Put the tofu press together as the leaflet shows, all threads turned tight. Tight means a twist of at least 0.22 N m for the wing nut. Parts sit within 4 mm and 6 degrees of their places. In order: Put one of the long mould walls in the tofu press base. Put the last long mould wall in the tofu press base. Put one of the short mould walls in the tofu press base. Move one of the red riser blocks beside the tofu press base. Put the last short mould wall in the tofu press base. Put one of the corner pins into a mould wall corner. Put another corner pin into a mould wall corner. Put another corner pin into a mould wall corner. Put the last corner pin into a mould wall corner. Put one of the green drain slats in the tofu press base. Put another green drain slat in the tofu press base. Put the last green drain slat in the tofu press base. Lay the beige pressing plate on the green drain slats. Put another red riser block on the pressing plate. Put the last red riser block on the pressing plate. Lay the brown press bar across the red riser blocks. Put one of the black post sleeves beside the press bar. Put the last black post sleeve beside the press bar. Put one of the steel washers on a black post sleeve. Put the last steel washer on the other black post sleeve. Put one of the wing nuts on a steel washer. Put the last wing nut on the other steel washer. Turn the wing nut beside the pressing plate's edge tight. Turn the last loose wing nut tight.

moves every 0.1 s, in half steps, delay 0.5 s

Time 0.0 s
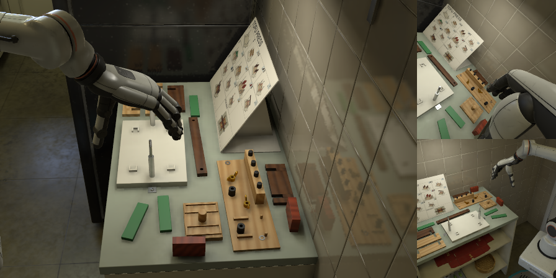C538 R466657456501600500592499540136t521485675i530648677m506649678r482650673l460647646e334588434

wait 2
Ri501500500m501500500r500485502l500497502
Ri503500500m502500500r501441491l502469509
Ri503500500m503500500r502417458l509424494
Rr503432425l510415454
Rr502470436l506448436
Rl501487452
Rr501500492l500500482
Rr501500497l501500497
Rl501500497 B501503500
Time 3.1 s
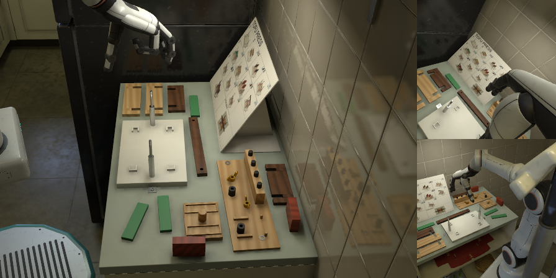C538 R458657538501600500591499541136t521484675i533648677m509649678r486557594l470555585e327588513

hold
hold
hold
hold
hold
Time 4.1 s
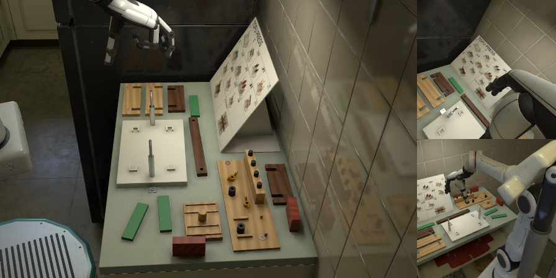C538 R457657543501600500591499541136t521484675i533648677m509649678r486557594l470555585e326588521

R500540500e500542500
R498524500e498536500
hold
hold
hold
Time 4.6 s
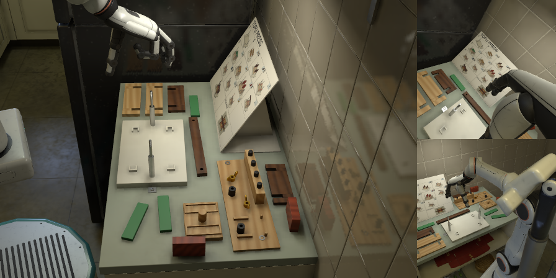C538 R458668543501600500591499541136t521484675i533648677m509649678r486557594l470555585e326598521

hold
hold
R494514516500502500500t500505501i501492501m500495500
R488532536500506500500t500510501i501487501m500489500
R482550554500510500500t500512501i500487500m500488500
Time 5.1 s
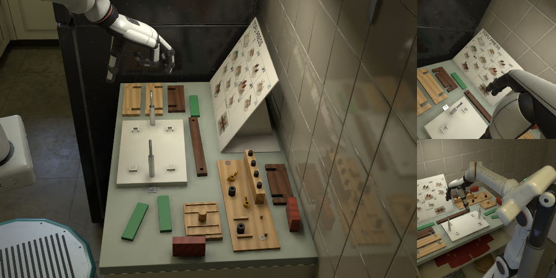C538 R457671543501600500591499541136t521484675i533648677m509649678r486557594l470555585e325602521

R478562568502512500500t500513500i500489500m500488500
R476568574502512500500t500512500i500488500m500488500
R474570578502512500500t500512500i500487500m500488500
R474568578502512500500t500513500i500488500m500488500
R472570578502512500500t500512500i500488500m500488500
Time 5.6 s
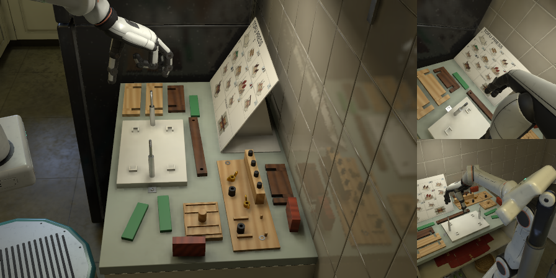C538 R456675549500600500593500538125t522492676i534637678m509641678r486557594l470555585e325602520

R474570578502514500500t500511500i500495500m500488500
R474570578502514500500t500503500i500495500m500495500
R474570578502514500500t500503500i500498500m500496500
R474570576504512500500t500499500i500499500m500499500
R476566572504512500500t500507500i500497500m500495500r500501498l500501498
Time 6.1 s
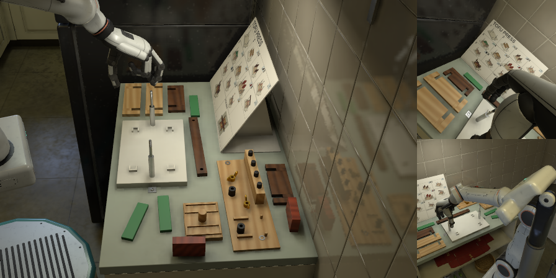C538 R449694569500600501596500527086t522512677i534618678m509622678r486557594l470555585e326602517

R478564568502512500500t500501500i500499500m500499500r499500500l500500499
R484552550502510500500t500505500i500497500m500497500
R492536528t500499500i500501500m500501500r500500501
R496518510504502500500
hold
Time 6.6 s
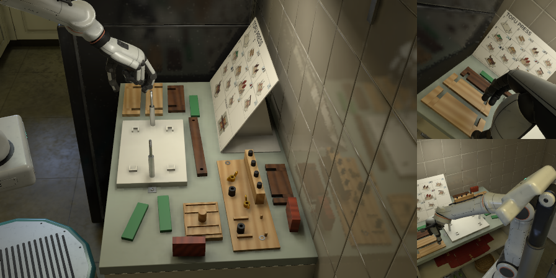C538 R441715593500600502599500514070t522520677i534611678m509612678r486557593l470555585e340601523

hold
hold
hold
hold
hold
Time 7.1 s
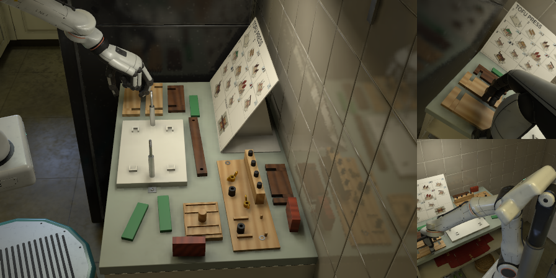C538 R438724601500600503600500509067t522522677i534611678m509611678r486557594l470555584e347602529

R500498496
hold
hold
hold
R496510500
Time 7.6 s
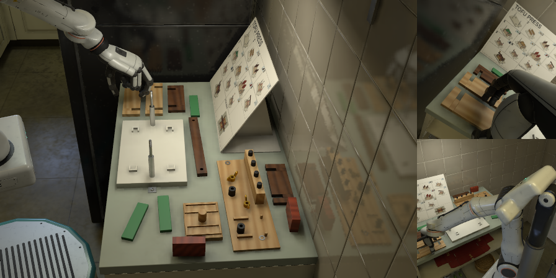C538 R438724601500600503600500509068t522522677i534611678m509611678r486557594l470555584e346602529

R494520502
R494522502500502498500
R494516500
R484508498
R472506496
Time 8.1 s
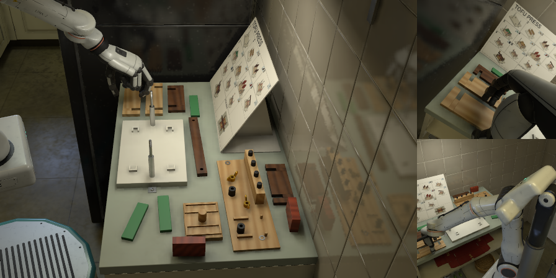C538 R438724601500600503600500509068t522522677i534611678m509611678r486557594l470555584e346602529

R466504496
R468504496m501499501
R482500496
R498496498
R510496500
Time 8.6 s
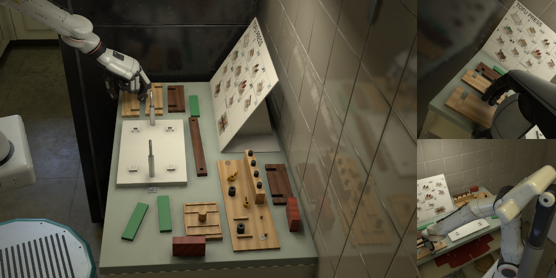C538 R436728601501600503600499508068t522522677i534611678m508612677r486557594l470555584e347602530

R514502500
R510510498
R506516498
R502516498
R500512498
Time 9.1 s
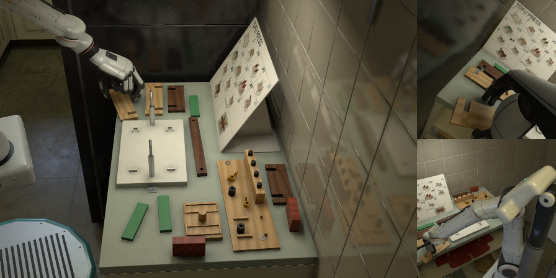C538 R431728601501600503600499508068t522522677i534611678m509611678r486557594l470555584e344602528

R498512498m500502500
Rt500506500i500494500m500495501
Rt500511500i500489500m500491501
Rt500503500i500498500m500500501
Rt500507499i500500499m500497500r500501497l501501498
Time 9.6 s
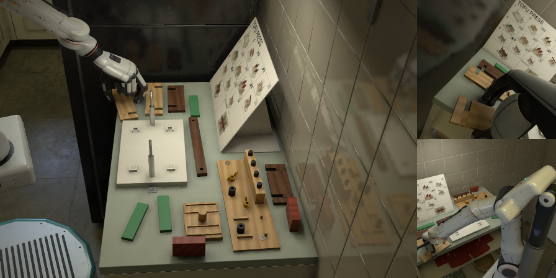C538 R434730601501600503600499508067t522521677i534611678m509609677r486557594l470555584e347602531

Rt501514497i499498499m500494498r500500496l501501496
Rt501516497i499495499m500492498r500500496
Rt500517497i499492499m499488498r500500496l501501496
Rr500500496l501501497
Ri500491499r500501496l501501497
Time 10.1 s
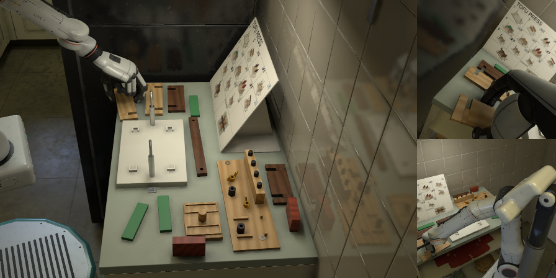C538 R434730601502600503600498508060t522526677i534606678m509608677r486557593l470555584e347602531

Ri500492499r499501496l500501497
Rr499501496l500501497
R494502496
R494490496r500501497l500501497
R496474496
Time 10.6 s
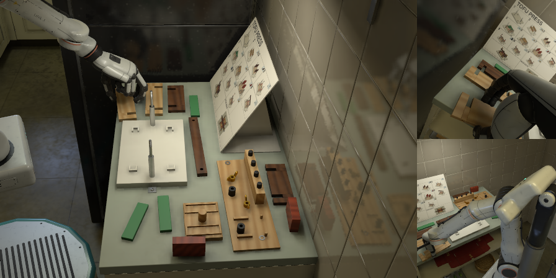C538 R434730601502600503600498508056t522529676i533605677m509608677r486557587l470557578e347602531

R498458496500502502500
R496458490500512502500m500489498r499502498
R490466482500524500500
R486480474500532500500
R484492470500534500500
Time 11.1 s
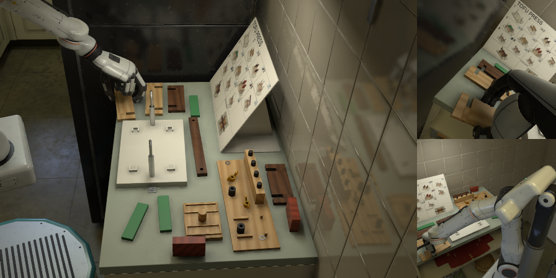C538 R433729601501600503600499508056t522528676i534604677m508607677r486559582l469559574e346602530

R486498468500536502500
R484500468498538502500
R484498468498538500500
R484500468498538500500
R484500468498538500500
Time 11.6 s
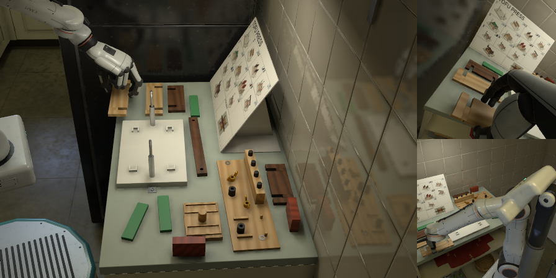C538 R431721597501600504599499489056t522528676i534604677m509607678r485560580l469559573e342601525

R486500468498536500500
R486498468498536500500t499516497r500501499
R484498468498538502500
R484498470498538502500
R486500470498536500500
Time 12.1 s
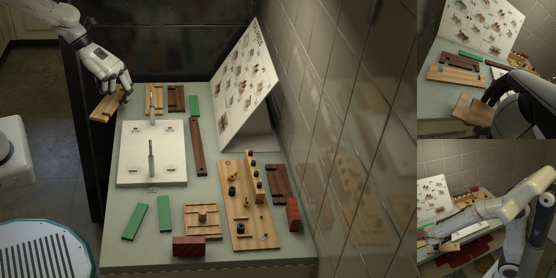C538 R427721588502600504589500455056t522528676i534604677m509607678r485560580l469559573e342601525

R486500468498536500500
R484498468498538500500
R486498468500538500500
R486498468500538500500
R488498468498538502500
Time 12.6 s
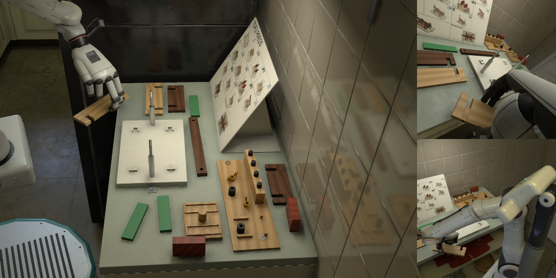C538 R423721580503600502569500427056t522528676i534604677m509607678r486561579l469559572e343601528

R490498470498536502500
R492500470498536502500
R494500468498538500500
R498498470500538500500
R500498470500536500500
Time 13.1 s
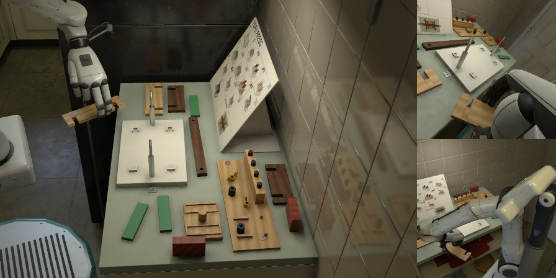C538 R419720571504600501535500406056t522528676i534604677m509607678r486561579l469559572e346602530

R502498470498536500500
R504498472498536502500
R508498472500536502500
R512498470500536500500
R514498472500538500500
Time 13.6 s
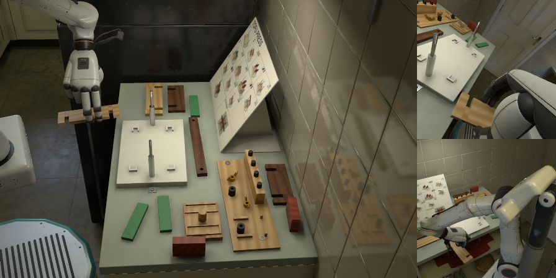C538 R418720564504600500504500400056t522528676i534603677m509607678r486561579l469559572e348602532

R516498472498536500500
R518498472498536500500t499516497
R518498472500536500500m500488496
R520500472500536500500
R520498472500536500500
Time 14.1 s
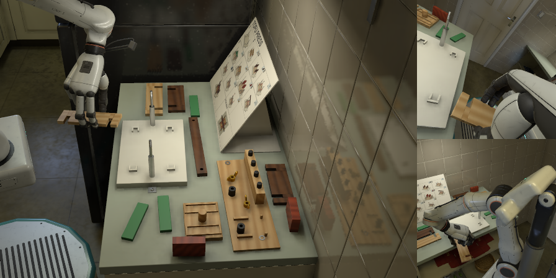C538 R420720556503600499470500405056t522528676i534603677m509607678r486561579l469559572e353603534

R518498472500536500500
R518498470498536500500
R520498472500536500500
R520498472500536500500
R520498472500536500500
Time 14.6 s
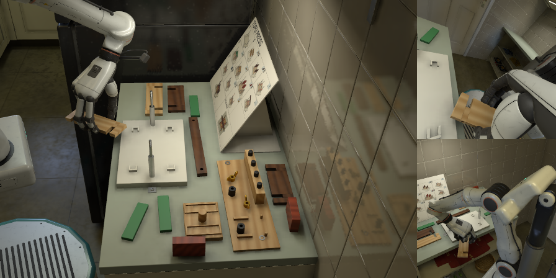C538 R425720548502600497438499421056t521528676i534603677m509606677r486561579l469559572e361605535

R520498472500536500500
R520498472500536498500
R518498472500536498500
R518498472500536500500
R518498472500536500500
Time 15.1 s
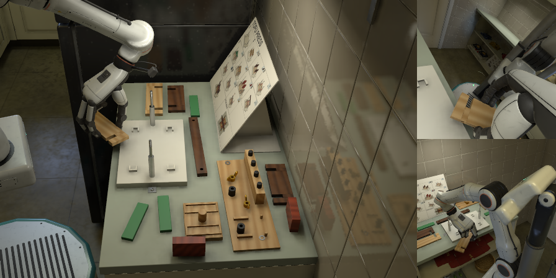C538 R431720541500600497415499447056t521528676i534603677m509606677r486561579l469559572e370607533

R518498472500536500500
R518496474500534498500
R516504476500528498500
R510512484500518500500
R504514492500510500500
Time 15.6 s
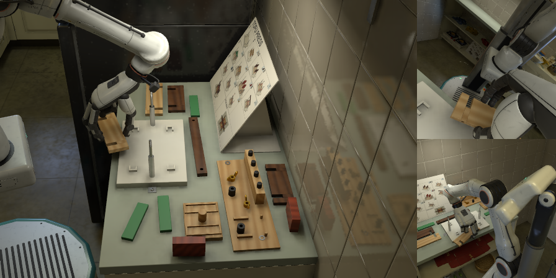C538 R437720533499600497402498480056t521528676i534603677m509606677r486561579l469559572e377610529

R500506498
hold
hold
hold
hold
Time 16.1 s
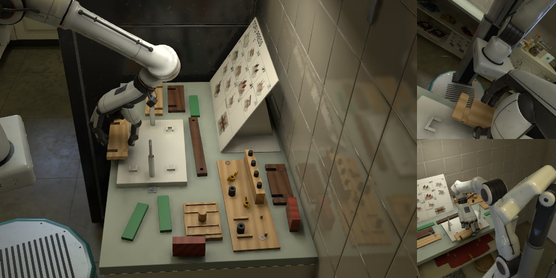C538 R441722527498600497400498506056t521528676i534603677m509606677r486561579l469559572e383613525

hold
R496498502
hold
R498498500
hold
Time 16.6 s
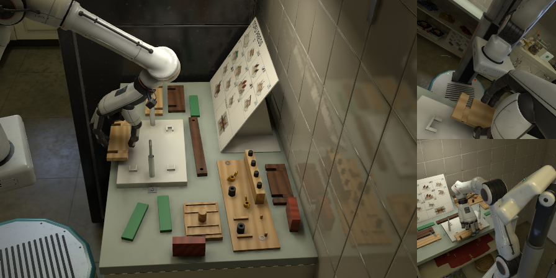C538 R441722527498600497400499506056t521528676i534603677m509606677r486561579l469559572e383613525

hold
R500508494
R504518490500496500500
R504518492
R502514496
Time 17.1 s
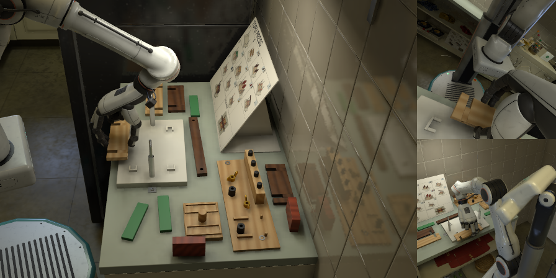C538 R441722528498600497400499506056t521528676i534603677m509606677r486561579l469559572e383613525

hold
hold
R500504500t501513498i499496499m500492498
Rt500504500i500499500m500497500
Rt500499500i500501500m500501500
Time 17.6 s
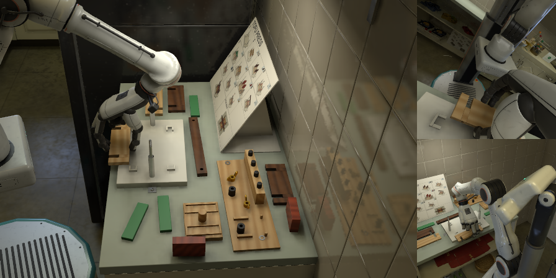C538 R442725526498600496400498505055t521528676i534603677m509606677r486561579l469559572e385614525

Rt500498500
Rt500497500i500501500m500501500
Rt500496500i500502500m500501500
R498504498t500495501i500502500m500502500
Rt499494501i500502500
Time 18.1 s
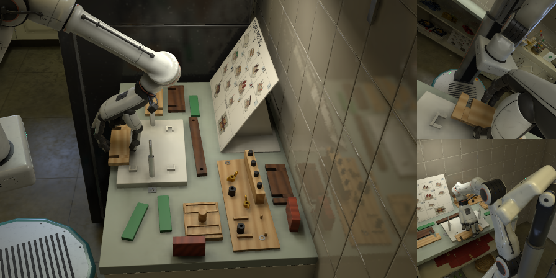C538 R442725526499600496400499505057t521528676i534604678m509608678r486561579l469559572e385614525

Ri500501500
Rt500494501m500499500
R500504500500498500500t500493500
R500502500502492494500r501500500l499500500
R498498498504486488500t499494500
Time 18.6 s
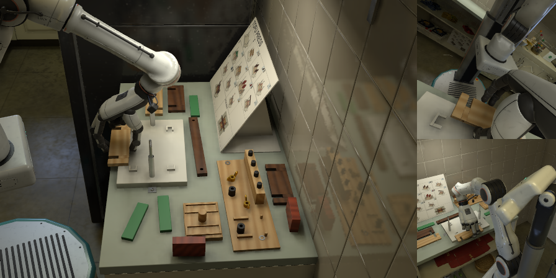C538 R442726526499600496400499505061t521527676i534607678m509611678r486561579l469559572e384614525

R496494498506484484500t499498500
R496490498506484480500t500503500m500498500r500496514l502496512
R490490498504490472500t501505500i500499500m500499500r499496514
R482490498504498466500t501511500i500496500m500496500r499499508l502499507
R476492498504500464500t501517498i499492499m500492498r499501497l501501497
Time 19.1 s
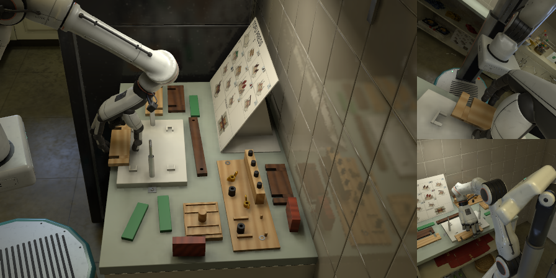C538 R442726526503600497400503501067t521520676i534608678m509610678r486561579l468559572e383613525

R476494498502500464500t501518498i499491499m500491498r500500496l501501496
R476500498502500464500t500499501i500498501m500498501r500499503l500499503
R476504496502500466500t499497502i501498501m500498502r500500505
R476508496502500468500t499497502i501498501m500498502
R480512498504500470500t500503500i500496500m500495500
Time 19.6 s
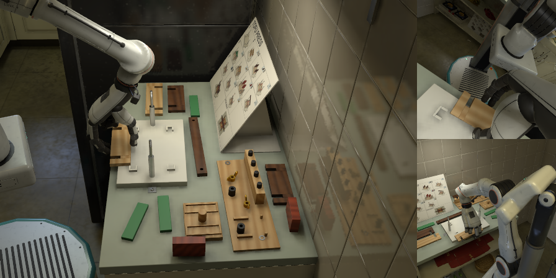C538 R441724526528596503404528493057t521527676i534605678m509607678r486557591l470556583e366606524

R486514498502500478500t500504499m500498499
R492512498500500488500t501511498i499495499m500495498r500500497l501501497
R502508500t500502500i500499500m500499500r500499500l501500500
R510502500502498500500t500505499i500497499m500497499r500500498l500500498
R510500500t499495501i501502500m500501501r500500502l500500502
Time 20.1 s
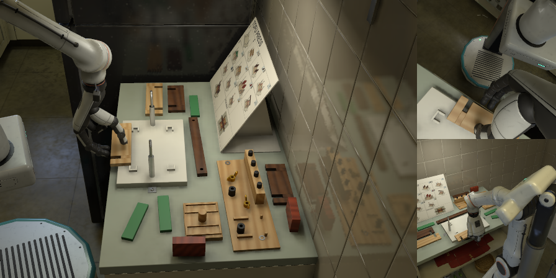C538 R437724526558581505419558494043t521534677i534598678m509600678r486557593l470555585e340601522

R508496500l500500501
R506490500i500502501
R504484500
R504478500
R504474500
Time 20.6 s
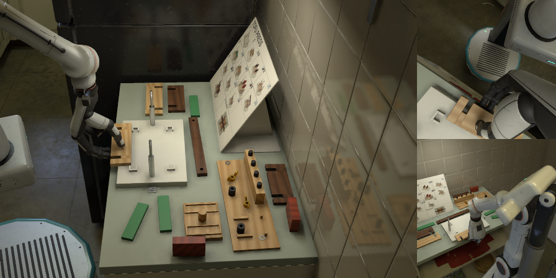C538 R437726526565576506424565494031t522542676i533594677m509595677r486557592l470555583e333601521

R508474500
R512478500m500499500
R516480502500500504500
R518482502498500508500
R522484502498500518500
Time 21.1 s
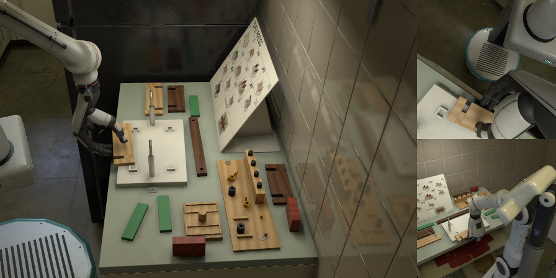C538 R439722526564576506424565494038t521537677i534596678m509597678r486557594l470555585e333601521

R524488502498500526500
R522496500498500530500
R516502500498500526500t500503500i500496500
R508504500498502518500t500505500i500494500
R500502500i500494500
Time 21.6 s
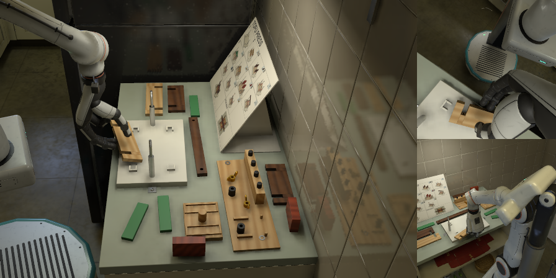C538 R442717526561579505421561493038t521537677i534596678m509597678r486557594l470555585e335601521

R494502498500500502500t500504500i500494500
Rt500504500i500494500
R494502500t500504500i500494500
R494502500t500504500i500494500
Rt500504500i500494500
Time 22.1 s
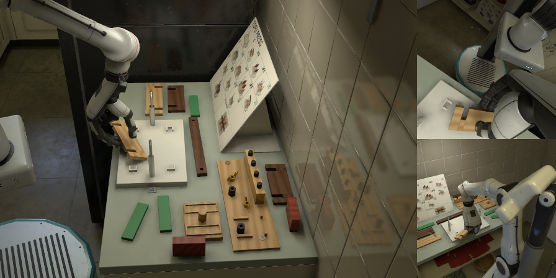C538 R445717527541591504409541493032t521541677i534591678m509596678r486557594l470555585e354602523

R496500498t500504500i500494500
Rt500504500i500493500
R496500500t500504500i500494500
Rt500504500i500496499
Rt500504500
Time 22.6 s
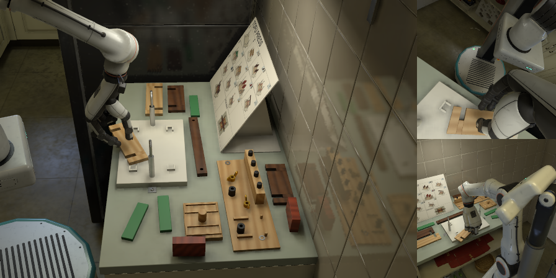C538 R444718526541591504409541493021t521547677i534582679m509596678r486557594l470555585e354602523

Rt500504500
Rt500504500
Rt500504500
Rt499500500m500499500
Rt500506498i499497499m500495499r500500499l500500499
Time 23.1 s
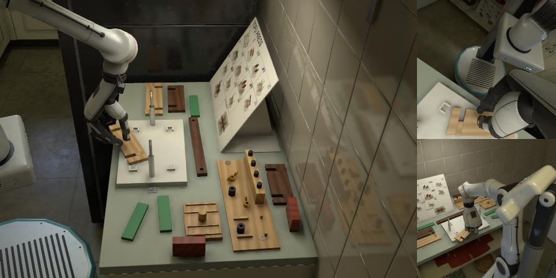C538 R443718526541591504409541493010t522553677i534573678m509596678r486557594l470555585e353602523

Rt500501500i500499500m500498500r500500501l501500500
Rt500502500m500495500r500500501
R500492498m500496500r500500501
R500480498m500495500
R502470500m500495500
